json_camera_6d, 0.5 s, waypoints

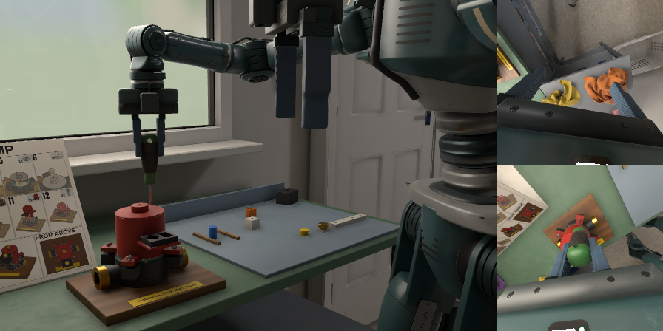R -195 -30 968, 0 99 17, 96 -4 28, 31. L 47 -53 465, 0 99 17, 13 17 -98, 110. Base. Camera 393, 0 -99 -17
{"right": {"position": [-0.195, -0.030, 0.968], "rotation": [-0.287, -0.163, 0.944, 0.958, -0.045, 0.284], "gripper": 0.031}, "left": {"position": [0.047, -0.053, 0.465], "rotation": [0.992, -0.024, 0.125, 0.127, 0.169, -0.977], "gripper": 0.110}, "base": [0.000, 0.000, 0.000]}

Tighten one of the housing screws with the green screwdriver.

{"right": {"position": [-0.194, -0.028, 0.972], "rotation": [-0.998, -0.008, 0.067, 0.067, -0.165, 0.984], "gripper": 0.022}, "left": {"position": [0.047, -0.053, 0.465], "rotation": [0.992, -0.024, 0.125, 0.127, 0.170, -0.977], "gripper": 0.110}, "base": [0.000, 0.000, 0.000]}
